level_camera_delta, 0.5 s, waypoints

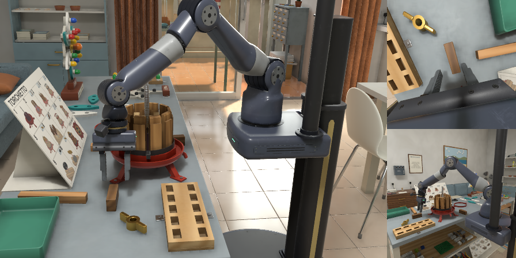R -198 516 1017, 2 98 -19, -100 0 -9, 49. Base. Camera 587, 1 35 94, 100 -2 0

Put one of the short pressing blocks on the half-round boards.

R492541500500501500500 B500500500
